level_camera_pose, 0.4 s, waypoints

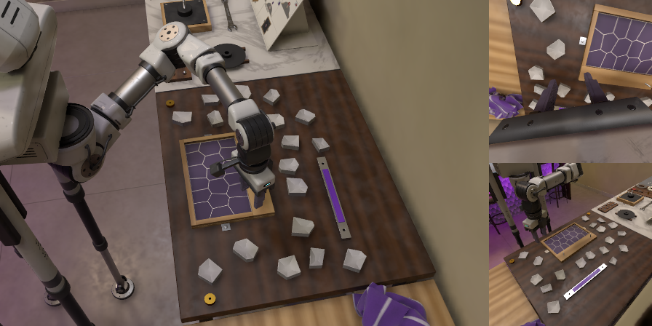R 19 965 667, -2 100 0, -54 -1 84, 50. Base. Camera 1154, 0 78 62, 100 0 0
R505741417498600500446499584050 B500500500

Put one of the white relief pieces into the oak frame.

R532764404499600500410499543050
